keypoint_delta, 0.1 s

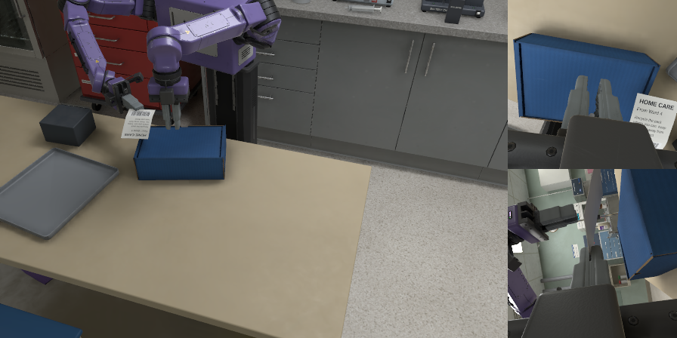R -339 723 1133, 67 0 -74, 0 100 0, 0. L -210 677 988, 0 100 -7, -100 0 -1, 12. Base. Camera 1716, 0 64 76, 100 0 0

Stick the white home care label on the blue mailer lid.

R571501482508506508508497508 L500502501 B500500500
